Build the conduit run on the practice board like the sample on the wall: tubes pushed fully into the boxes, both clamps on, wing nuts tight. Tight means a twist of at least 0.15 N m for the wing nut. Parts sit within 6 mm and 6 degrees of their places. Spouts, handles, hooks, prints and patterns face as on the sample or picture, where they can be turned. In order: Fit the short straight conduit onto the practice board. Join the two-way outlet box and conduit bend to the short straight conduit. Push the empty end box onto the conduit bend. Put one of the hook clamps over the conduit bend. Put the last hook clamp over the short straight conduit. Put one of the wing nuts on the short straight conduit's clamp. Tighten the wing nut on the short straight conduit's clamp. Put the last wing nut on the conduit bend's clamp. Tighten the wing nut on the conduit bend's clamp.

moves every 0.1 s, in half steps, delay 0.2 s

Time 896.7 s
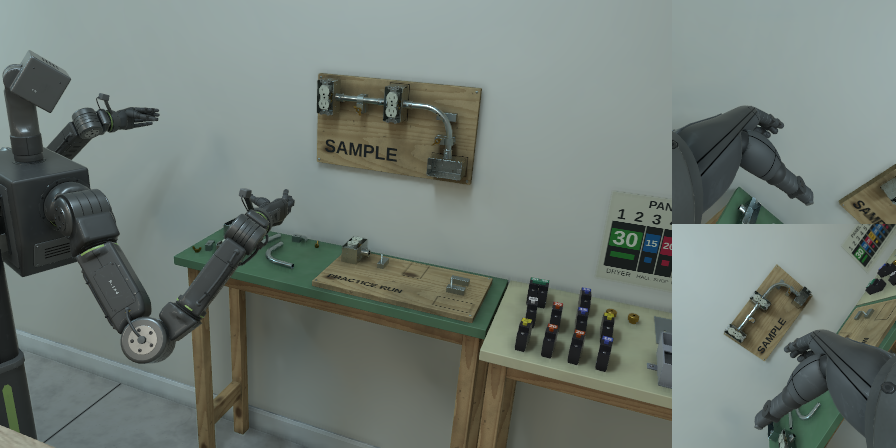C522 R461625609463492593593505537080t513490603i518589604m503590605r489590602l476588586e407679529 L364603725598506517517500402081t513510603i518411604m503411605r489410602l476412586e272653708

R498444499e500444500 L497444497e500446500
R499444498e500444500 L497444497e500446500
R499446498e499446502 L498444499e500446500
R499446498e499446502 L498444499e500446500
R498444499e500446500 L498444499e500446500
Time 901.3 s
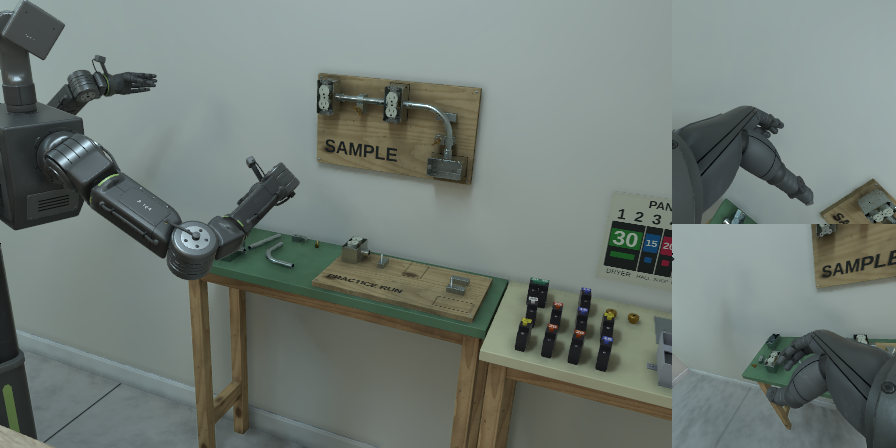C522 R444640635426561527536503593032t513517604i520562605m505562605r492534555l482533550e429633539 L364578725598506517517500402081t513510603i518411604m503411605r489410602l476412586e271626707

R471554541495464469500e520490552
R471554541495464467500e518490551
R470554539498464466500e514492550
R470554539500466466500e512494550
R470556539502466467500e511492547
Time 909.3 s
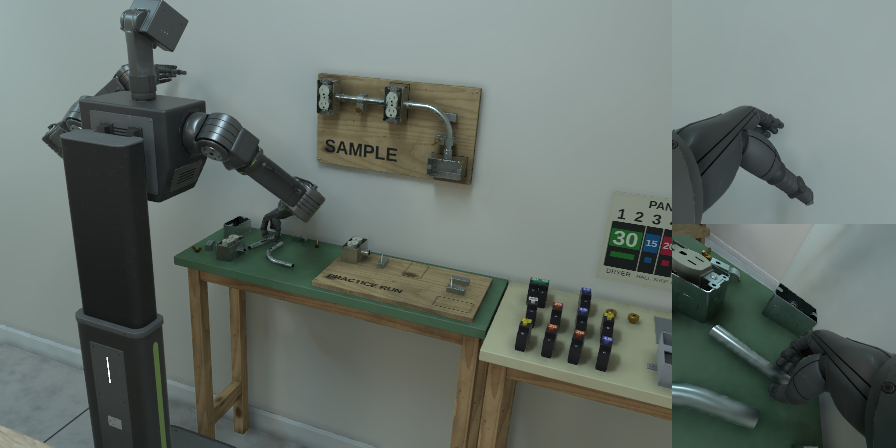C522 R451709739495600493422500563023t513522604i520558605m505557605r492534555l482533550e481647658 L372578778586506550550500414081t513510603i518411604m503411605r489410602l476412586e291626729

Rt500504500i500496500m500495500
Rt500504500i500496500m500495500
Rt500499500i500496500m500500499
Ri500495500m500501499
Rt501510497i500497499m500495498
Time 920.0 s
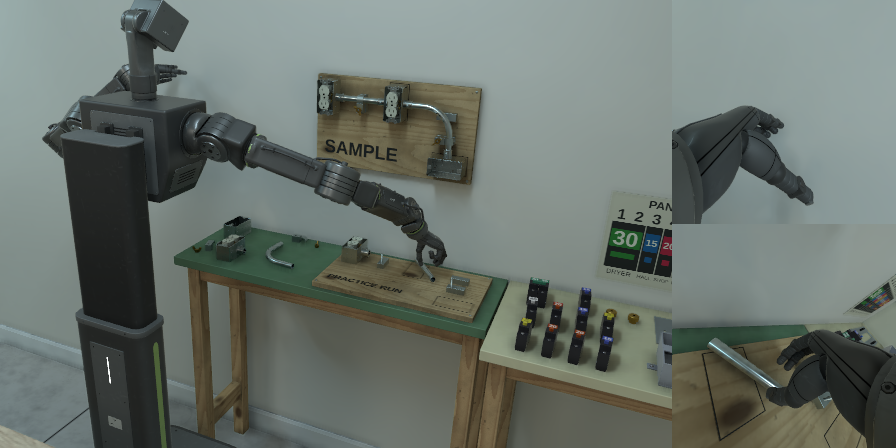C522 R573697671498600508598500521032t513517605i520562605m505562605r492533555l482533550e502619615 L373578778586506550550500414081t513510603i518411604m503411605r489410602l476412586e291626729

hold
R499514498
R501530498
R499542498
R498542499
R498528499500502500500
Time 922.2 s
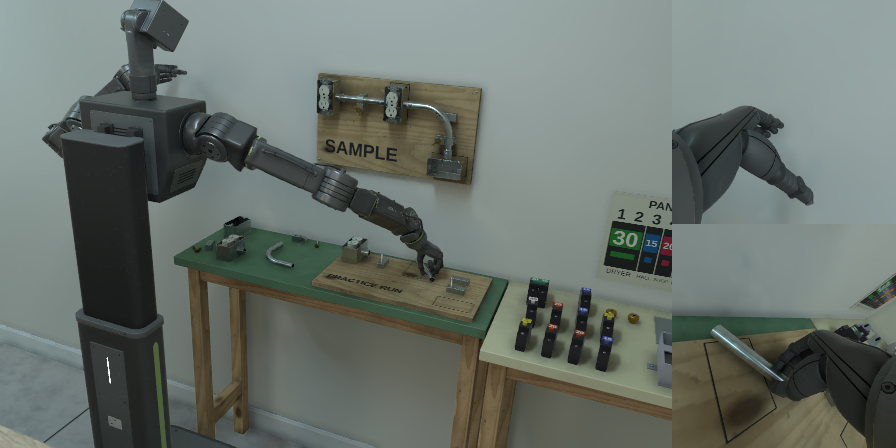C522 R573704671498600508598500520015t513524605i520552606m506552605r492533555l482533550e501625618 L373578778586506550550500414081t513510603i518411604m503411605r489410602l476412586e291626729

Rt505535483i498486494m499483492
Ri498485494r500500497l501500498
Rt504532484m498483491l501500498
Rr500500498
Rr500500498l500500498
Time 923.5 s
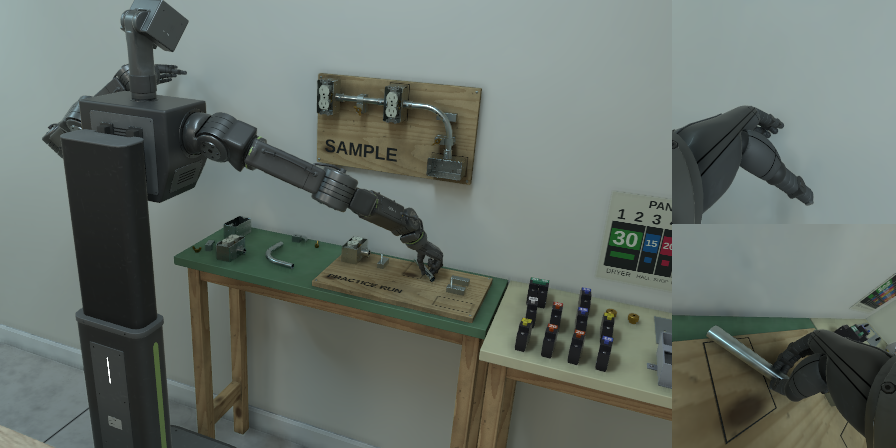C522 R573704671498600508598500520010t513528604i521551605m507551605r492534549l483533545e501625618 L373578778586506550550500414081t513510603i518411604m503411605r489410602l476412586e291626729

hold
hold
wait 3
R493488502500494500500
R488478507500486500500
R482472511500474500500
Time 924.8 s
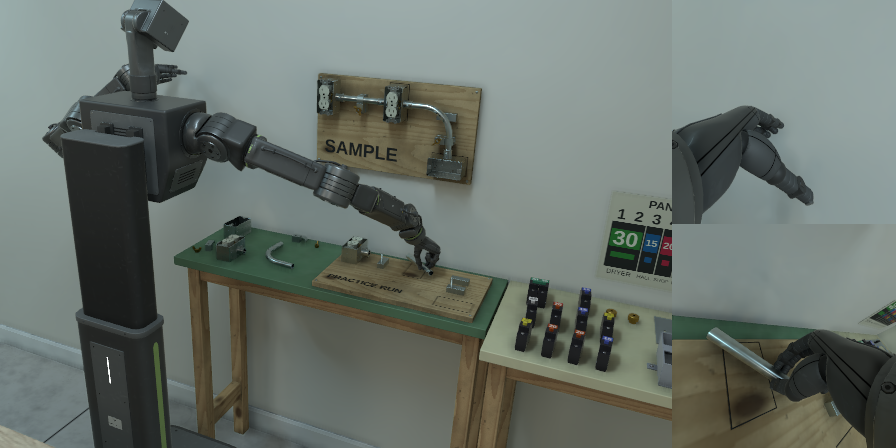C522 R570701673497600508593500536010t513528604i521551605m508551606r492534548l483532545e502621615 L373578778586506550550500414081t513510603i518411604m503411605r489410602l476412586e291626729

R466492523502454501500
R466492521502454499500
R466494521501454498500
R468496522501454498500
R468496522500454500500
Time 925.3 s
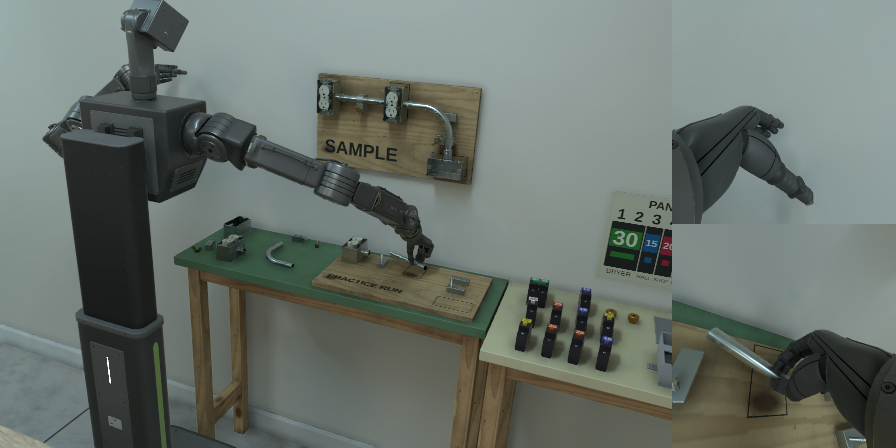C522 R563699678494600507577500564010t513528604i521551605m508551606r492534548l483532545e502620614 L373578778586506550550500414081t513510603i518411604m503411605r489410602l476412586e291626729

R468496522500456500500e500512513
R468496522500458500500
R471498521500460500500
R480498513500472500500
hold
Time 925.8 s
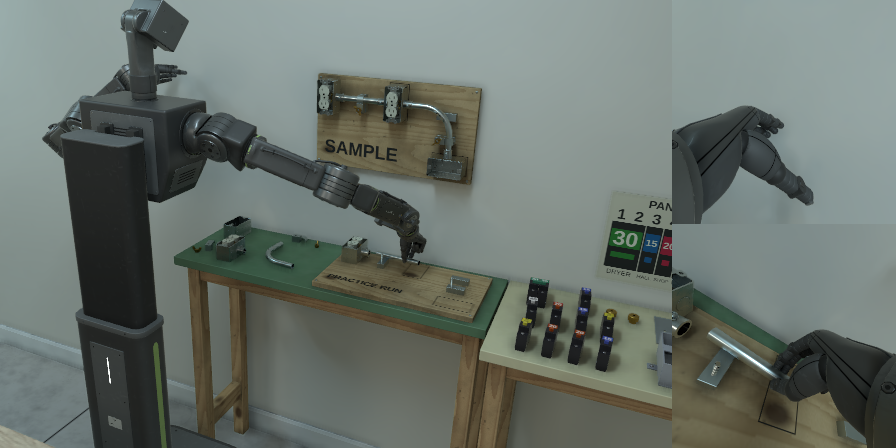C522 R557699683493600504554500584010t513528604i521551605m508551606r492534548l483532545e502621615 L373578778586506550550500414081t513510603i518411604m503411605r489410602l476412586e291626729

hold
hold
hold
R494502500501500502500
R489508503503500505500
R484508506503500505500
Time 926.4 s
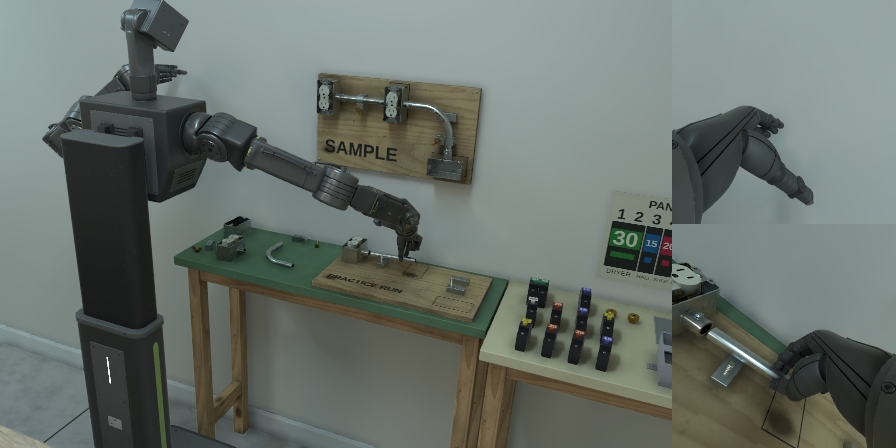C522 R555699684493600504543500590010t513528604i521551605m508551606r492534548l483532545e501623616 L373578778586506550550500414081t513510603i518411604m503411605r489410602l476412586e291626729

R482504505
R482500505501500502500
R482498505
R479498506
R479498508
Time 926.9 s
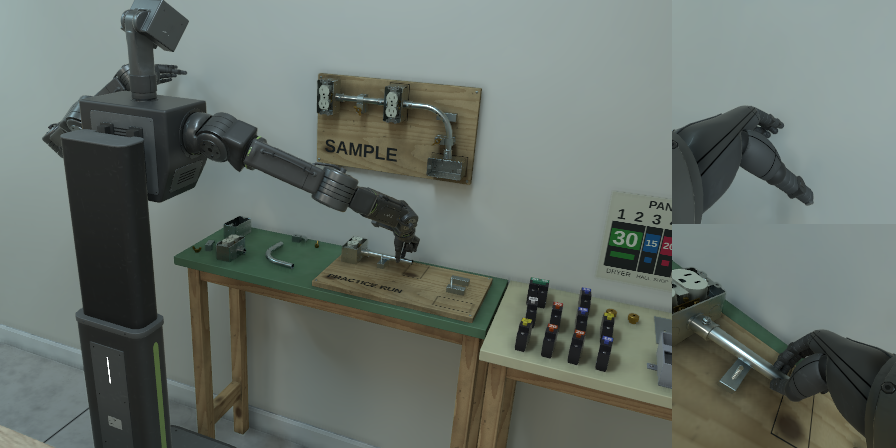C522 R553700686490599505543500590010t513528604i521551605m508551606r492534548l483532545e501624616 L373578778586506550550500414081t513510603i518411604m503411605r489410602l476412586e291626729

R479498506500500500500
hold
hold
hold
hold
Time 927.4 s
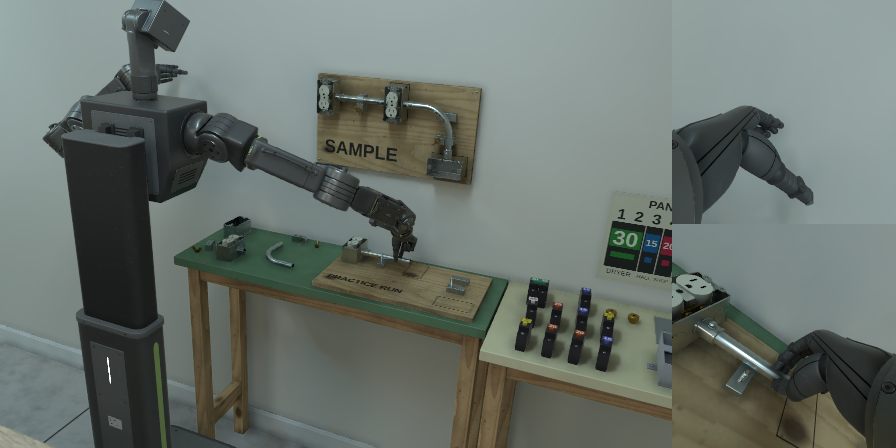C522 R551700686490599505544500590010t512528604i520551605m507551606r492534548l483532545e501622614 L374578778586507550550501414081t513510603i518411604m503411605r489410602l476412586e291626729

hold
R484500506
R477500508
R472498510
R469498512
R469498512
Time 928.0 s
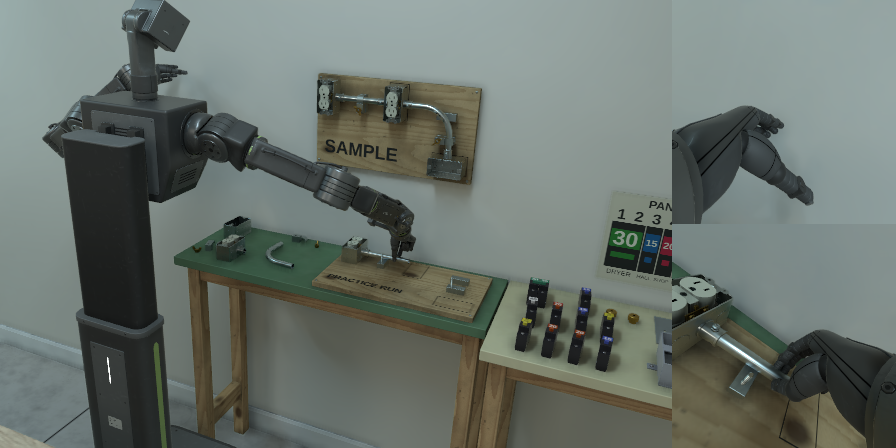C522 R550700687490599505544500590010t512528604i520551605m507551606r492534548l483532545e501622614 L373578778586507550550501414081t513510603i518411604m503411605r489410602l476412586e291626729

R472500510
R474500509
hold
hold
hold
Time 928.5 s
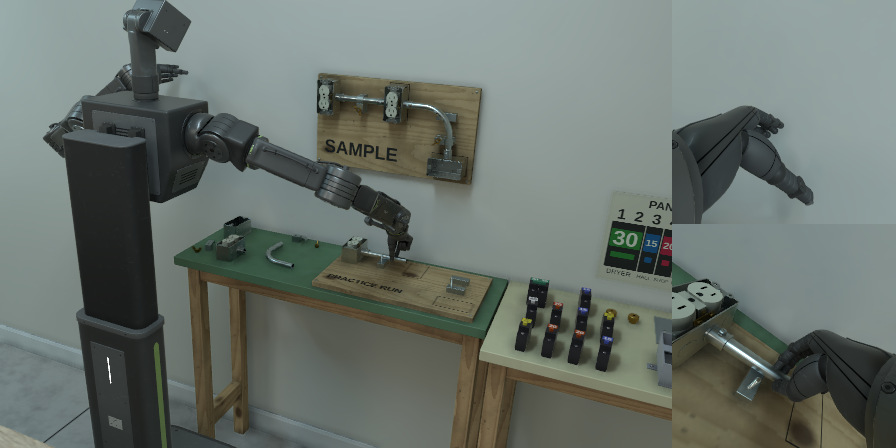C522 R548700688490599505544500590010t510528604i520551605m507551606r492534548l483532545e502621613 L374578778586507550550501414081t513510603i518411604m503411605r489410602l476412586e291626729

hold
hold
R484500506t504517494i499493497m499491496
R489500503t501500500i500500501m500499500
R494500500t501499500i500501500m500501500
R501500496t502499500i500502500m500502500
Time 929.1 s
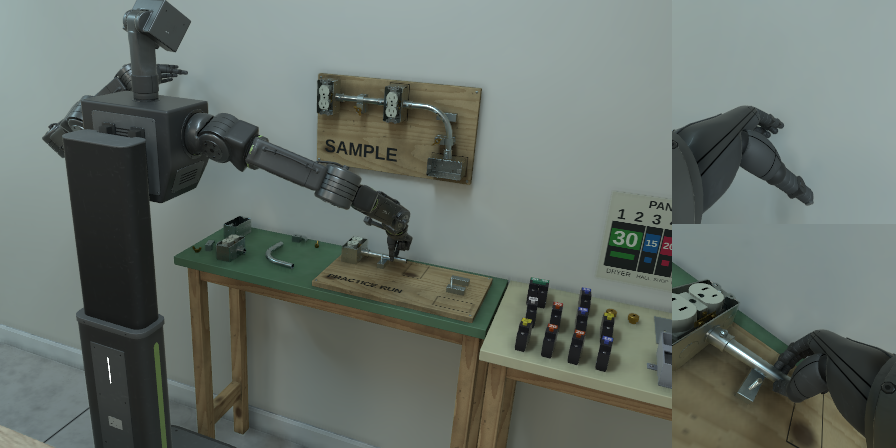C522 R548700688490599505544500590011t508528604i520551605m507551606r492534548l483532545e502621613 L374578778586507550550501414081t513510603i518411604m503411605r489410602l476412586e290626729

Rt502499500i500502500m500502500
R506500495t501499500i500503500m500503500
Rt502492500i500508500m499507500r500500502l500500501
Rt503492500i500506500r500498502l500500503
Rt503495500m499504499r500500505l500500502
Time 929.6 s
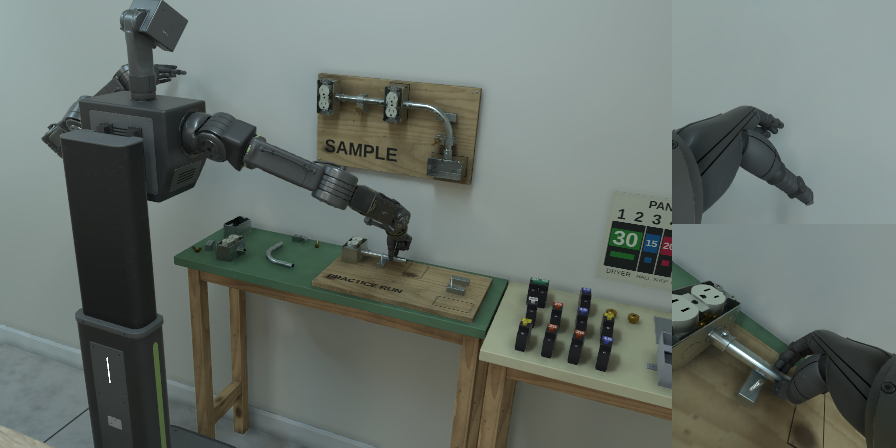C522 R548700688489599505543500590020t510523604i520555605m507556606r492534549l483532545e501622614 L373578778586506550550500414081t513510603i518411604m503411605r489410602l476412586e291626729

Rm499501499
Rt501501500r499500502l500500501
Rm499500500r499500502l500500501
R499488498t500499500i500502500m499502500
R496470499500498500500l500500501
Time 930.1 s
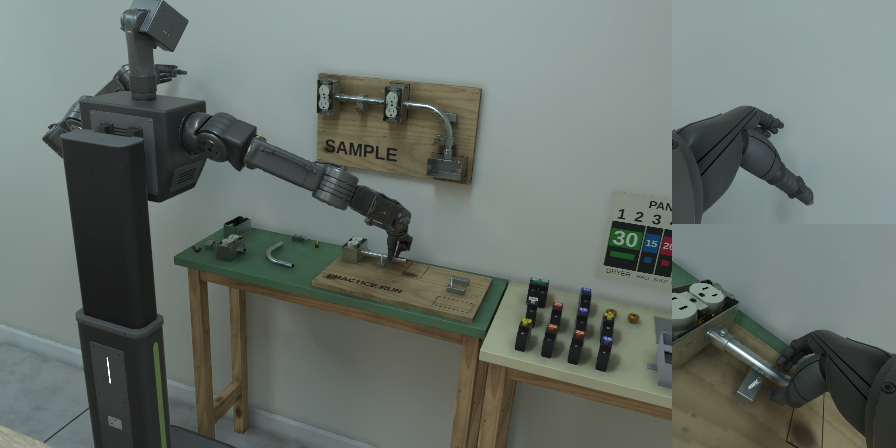C522 R548700688490599505543500590028t512519604i520559605m506560605r492533553l482532548e501622614 L373578778586506550550500414081t513510603i518411604m503411605r489410602l476412586e291626729

R485452500500490500500m500502500r500500501
R468440503500478500500
R451440504500466500500l500501501
R439450507500456500500
R434464510500452500500
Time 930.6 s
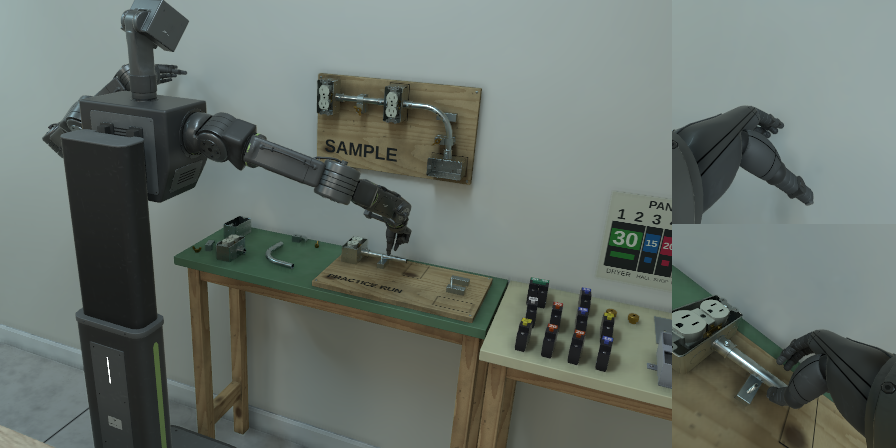C522 R545692688489599504535500594031t512518604i520561605m505562605r492533555l482532549e502616611 L373578778586506550550500414081t513510603i518411604m503411605r489410602l476412586e291626729

R433476509500450500500
R431484508500450500500
R431486508500448500500
R431490507500448500500
R431492507500450500500
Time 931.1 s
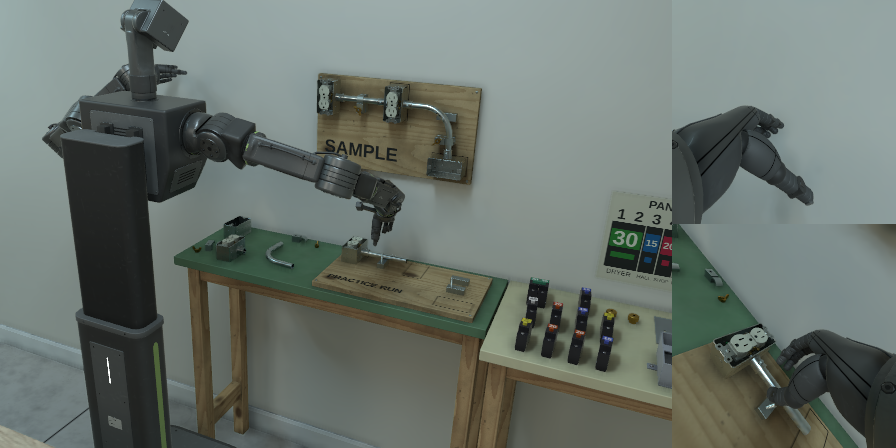C522 R533687690489599500505500600031t512518604i520561605m505562605r491533555l482533550e502614609 L373578778586506550550500414081t513510603i518411604m503411605r489410602l476412586e291626729

R431496507502450501500
R431498508500450500500e502510515
R431498508500450500500
R433498509500450500500
R431498508500450500500
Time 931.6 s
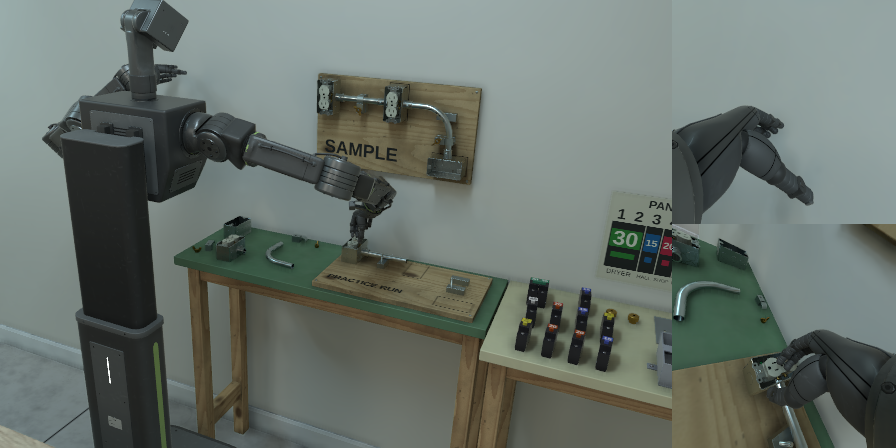C522 R519686691490599497470500595031t512518604i520561605m505562605r491533555l482533550e502615610 L373578778586506550550500414081t513510603i518411604m503411605r489410602l476412586e291626729

R433498507500450500500
R431498507500450500500
R433498507500450500500
R431498507500450500500
R431498508500450500500
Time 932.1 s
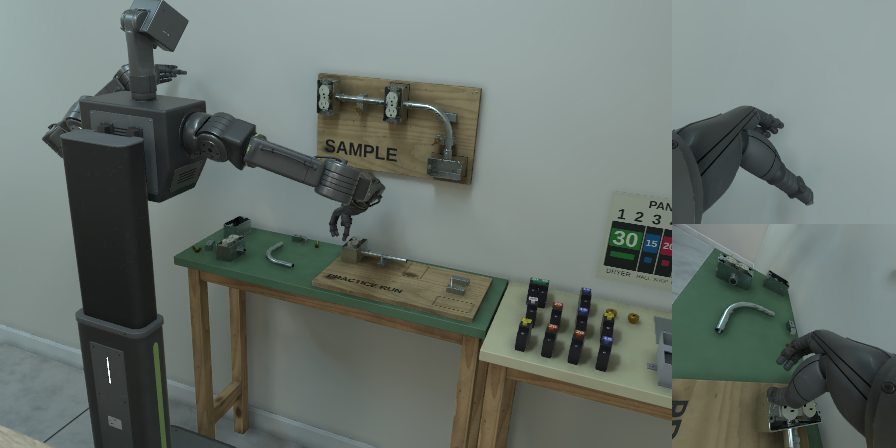C522 R506686693493600494439501579031t512518604i520561605m505562605r491533555l482533550e502618613 L373578778586506550550500414081t513510603i518411604m503411605r489410602l476412586e291626729

R431498508499450502500
R431500507499450502500
R433498507502450501500
R433498507502450501500e497520539
R433498509500450500500e499512544
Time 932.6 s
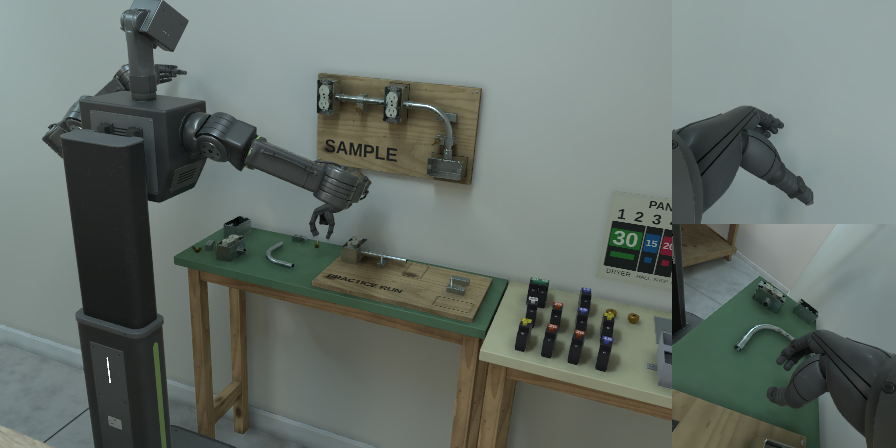C522 R492686695495599491415500553031t512518604i520561605m505562605r491533555l482533550e502623618 L373578778586506550550500414081t513510603i518411604m503411605r489410602l476412586e291626729

R431500507500450500500e502502549
R431500507500450500500e503496551
R431500507500450500500e502494555
R433500507500450500500e501494559
R433502507500450500500e501492561
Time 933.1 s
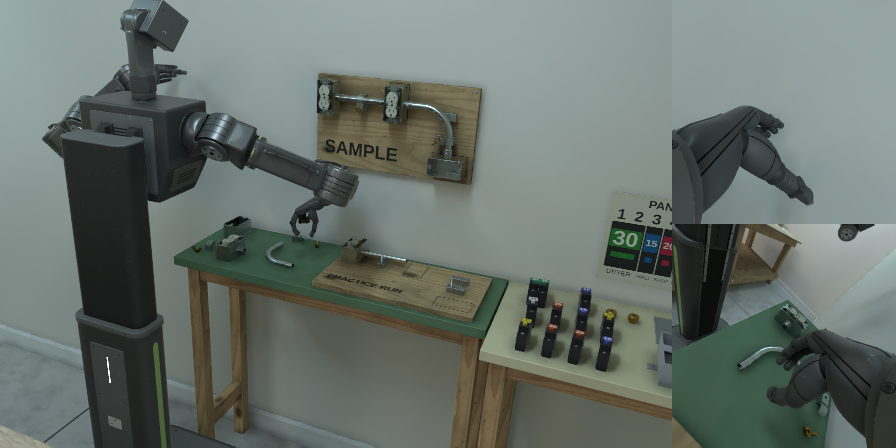C522 R479686697498600491402500520031t512518604i520561605m505562605r491533555l482533550e502625627 L373578778586506550550500414081t513510603i518411604m503411605r489410602l476412586e291626729

R433506507502450501500e498492564
R431510507500450500500e494490567
R431514507500450500500e491492572
R433518507500450500500e486496573
R436530506502452501500e481500576
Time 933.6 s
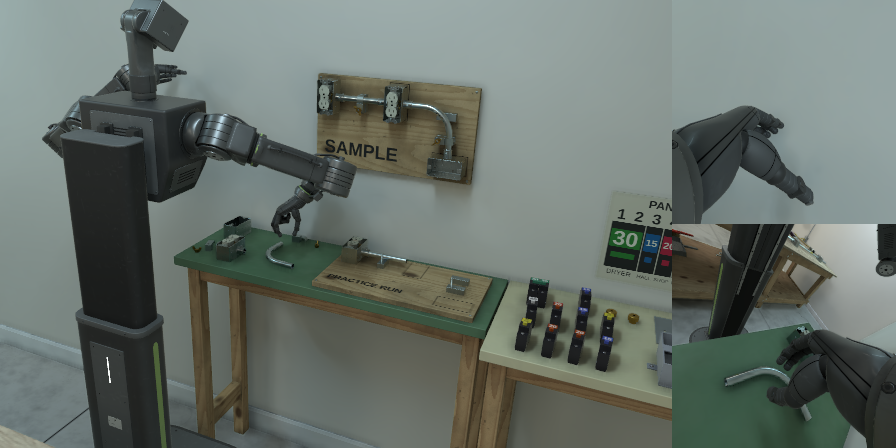C522 R465688699502600491401500485031t512518604i520561605m505562605r491533555l482533550e502623638 L373578778586506550550500414081t513510603i518411604m503411605r489410602l476412586e291626729

R440546505502456501500e477502577
R451558502500464500500e475502570
R470558502500478500500e479502556
R485546500e485500537
hold
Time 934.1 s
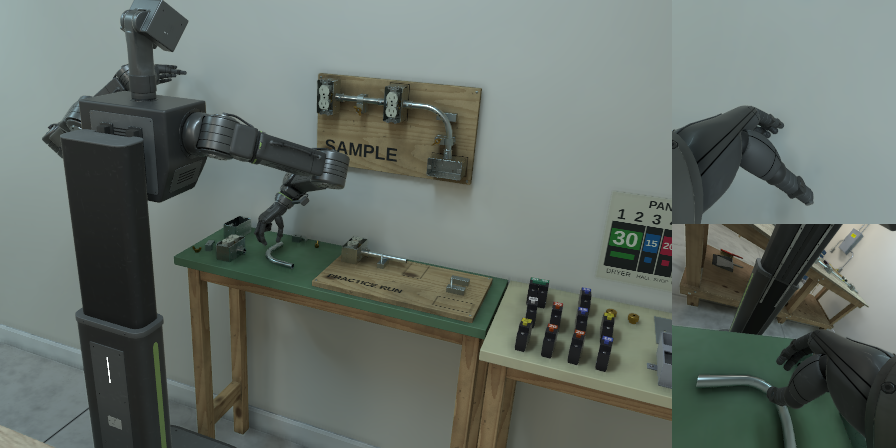C522 R454696700504600492410500456031t512518604i520561605m505562605r491533555l482533550e498623653 L373578778586506550550500414081t513510603i518411604m503411605r489410602l476412586e291626729

R499512498
hold
hold
hold
hold
hold
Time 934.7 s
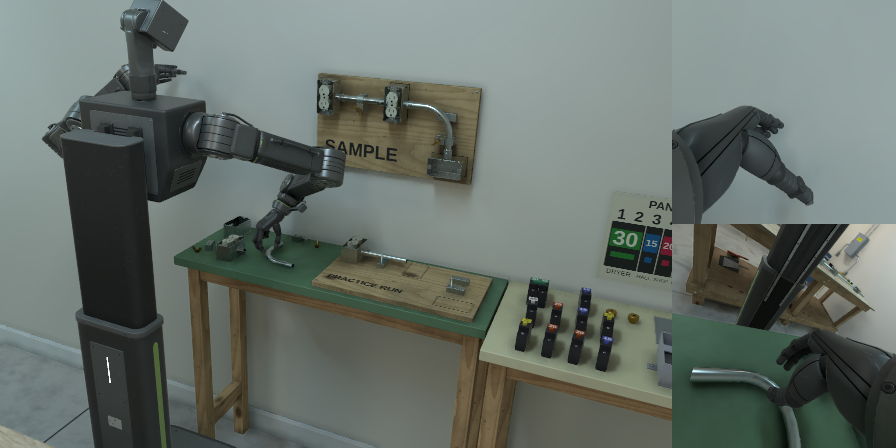C522 R453701700504600492412500453031t512518604i520561605m505562605r491533555l482533550e496623658 L373578778586506550550500414081t513510603i518411604m503411605r489410602l476412586e291626729

R501498496
hold
hold
R501500498
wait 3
R501516498500498500500e495502511
R501532496e490504518
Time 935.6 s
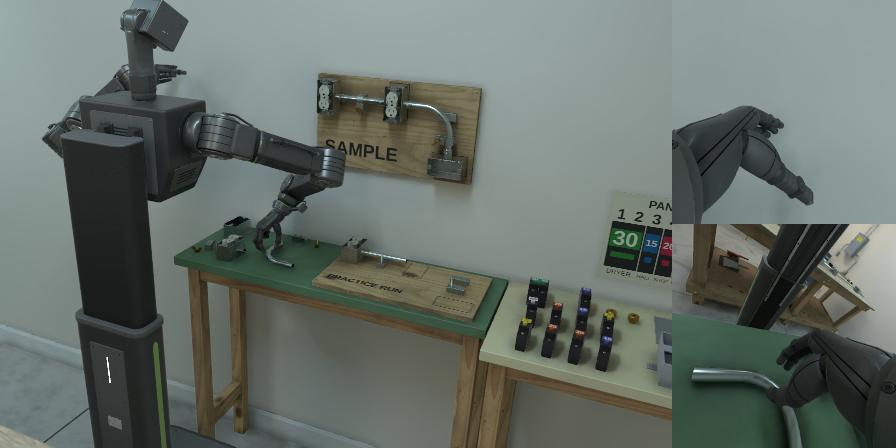C522 R453701700504600492411500453031t512518604i520561605m505562605r491533555l482533550e497623658 L373578778586506550550500414081t513510603i518411604m503411605r489410602l476412586e291626729

R502544499e486512519
R502542499e487514517
R501530498
hold
hold
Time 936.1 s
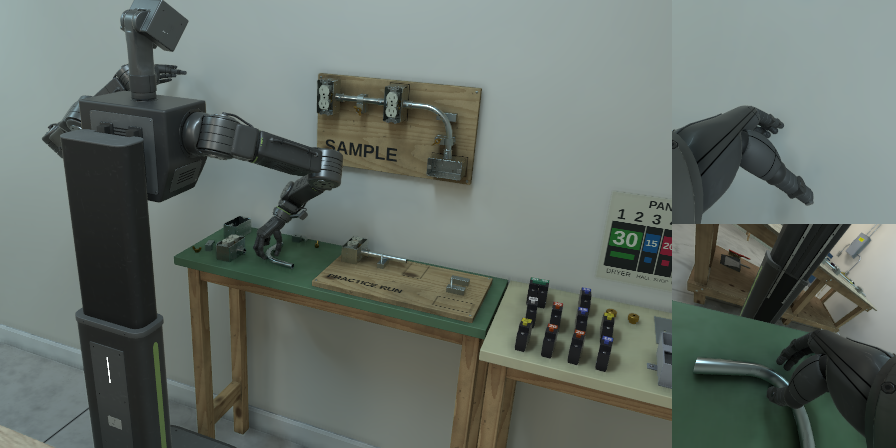C522 R453707700504600492412500453031t512518604i520561605m505562605r491533555l482533550e495624660 L373578778586506550550500414081t513510603i518411604m503411605r489410602l476412586e291626729

hold
hold
Rt500504500i500495500m500495500
hold
Rt500504500
Rt500504500i500495500m500495500
